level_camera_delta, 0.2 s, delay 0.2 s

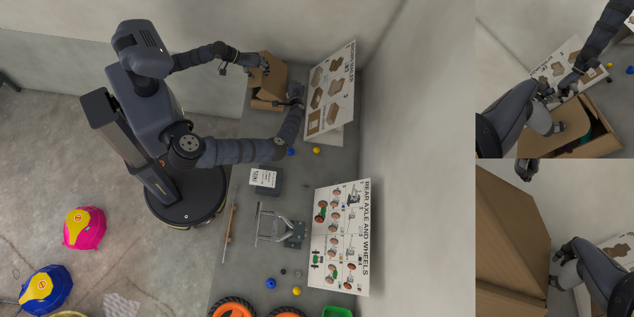R 249 1311 863, -9 85 52, 19 -49 85, 17, tips 15 24 124, 15 69 125, 6 44 75, -10 41 66, -22 40 59. L 97 1191 862, 45 89 -5, -89 45 11, 53, tips 14 -13 124, 21 -81 126, 4 -80 125, -12 -79 122, -28 -82 110. Base. Camera 1386, 0 94 35, 100 0 0

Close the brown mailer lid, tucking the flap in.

R499500500500500500501t500500500i500499500m500499500r500500500l500500499 L508542499497500483502t501500500i499500500m500498500r499497500l501497500 B500500500
